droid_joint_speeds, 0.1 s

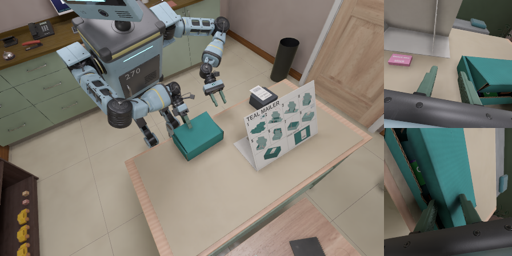R joints 106 5 -111 108 40 -94 33, 466 5 114, 65 -13 -74, 73 -17 67, 44. L joints 83 67 -97 130 -13 -45 90, 495 223 145, 85 -32 -42, -35 -94 0, 41. Torso joints 442. Base. Camera 995 -343 917, -50 35 -79, 67 74 -10

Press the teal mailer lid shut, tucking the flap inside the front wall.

[-0.04, 0.18, 0.33, -0.13, 0.63, 0.29, -0.44, 0.52, 0.00, 0.00, 0.00, 0.00, 0.00, 0.01, 0.00, 0.63, 0.000, 0.000, 0.000, 0.00]
